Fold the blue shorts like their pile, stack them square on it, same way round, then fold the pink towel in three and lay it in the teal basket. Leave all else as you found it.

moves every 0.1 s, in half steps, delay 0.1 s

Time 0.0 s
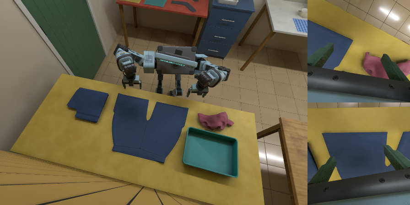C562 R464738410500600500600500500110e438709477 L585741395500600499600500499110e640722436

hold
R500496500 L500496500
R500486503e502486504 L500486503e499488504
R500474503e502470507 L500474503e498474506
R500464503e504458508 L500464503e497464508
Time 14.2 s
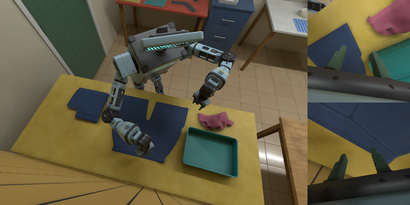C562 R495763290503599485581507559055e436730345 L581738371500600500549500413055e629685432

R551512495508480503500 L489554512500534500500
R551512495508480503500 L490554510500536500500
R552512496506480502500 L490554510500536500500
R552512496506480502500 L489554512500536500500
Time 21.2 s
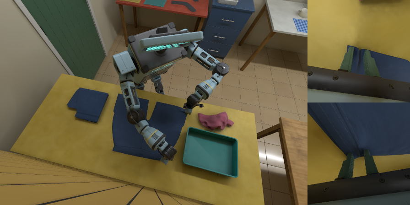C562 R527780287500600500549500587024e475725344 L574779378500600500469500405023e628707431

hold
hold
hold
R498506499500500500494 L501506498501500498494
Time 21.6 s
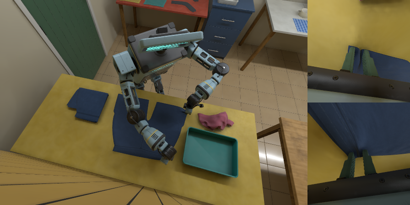C562 R527779288500600500548500587019e475725344 L574779378499600500469500405019e628707431

hold
R498508499
L502508501
R498508499500502500493 L502506501500500500493
R498508499500502500493 L502506501500500500493
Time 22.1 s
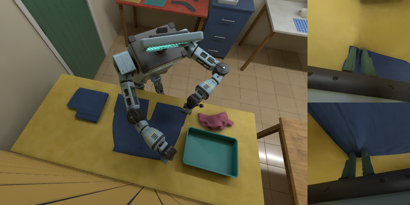C562 R527779288501600500548500588008e474725344 L574779377500600500469500405007e628707430

hold
hold
L502508501
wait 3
L503506502
hold
hold
R497506498
L502508501
R497508498
hold
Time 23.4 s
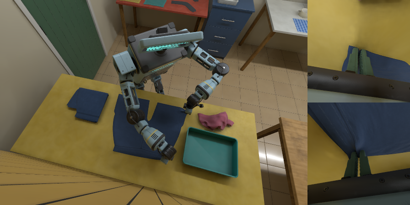C562 R527779288501600500549500587007e474725344 L574779377499600500469499405006e628708430

L503506502
hold
hold
L502508501
hold
hold
L503506502
R497510498
hold
R497508498 L502508501
R497508498500500503500
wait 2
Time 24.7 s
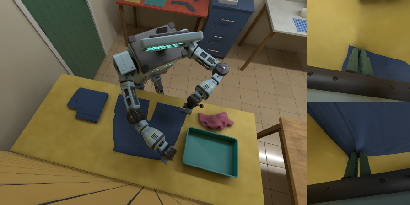C562 R527779288500600500548500587007e475725344 L574779377499600500469500405006e628708430

hold
L503506502
hold
hold
hold
L502508501
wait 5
L503506502
hold
hold
L502508501
hold
hold
hold
hold
L503506502
hold
hold
L503508502
R497506498
hold
hold
L502504501
R497504498 L502502501
R497498498 L500494503501498498490
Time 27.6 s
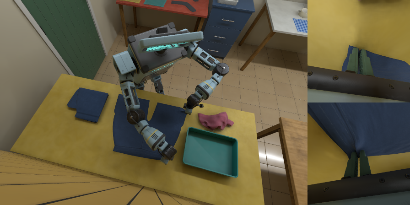C562 R527779288500600500548500588007e475725344 L574779377499600500469500405006e628708430

R497494498 L500484503
R495488496 L499476504
R494482498 L496470505
R494478498 L492464504
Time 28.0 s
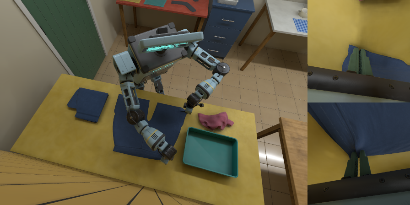C562 R527778288500600501548499588006e474724344 L574775378500600500470500405003e628705430

R492476497 L489458504503498500500
R492476497499498502500 L489456504
R491478498 L486458505
R491478498 L484458505501498498500
